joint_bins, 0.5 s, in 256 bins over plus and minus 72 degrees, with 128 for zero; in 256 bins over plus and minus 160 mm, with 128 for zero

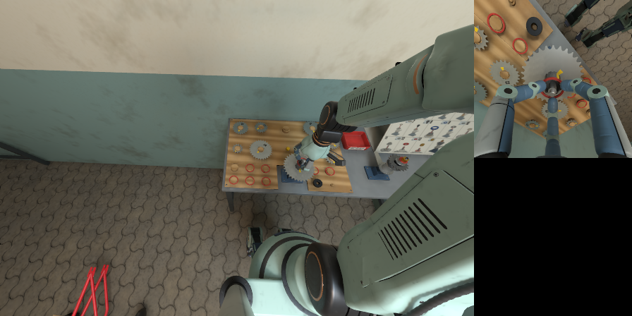R joints 7 9 132 1 32 -113, 325 -41 946, -1 0 -100, -27 96 0, 28, tips 0 -21 145, 20 11 145, -19 11 146. Torso joints 278. Base. Camera 36 212 1509, 46 2 -89, 4 -100 0

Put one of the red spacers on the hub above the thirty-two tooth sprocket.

129 129 129 130 126 125 24 128 128 128 128 128 128 128 128 128 128 128 128 128
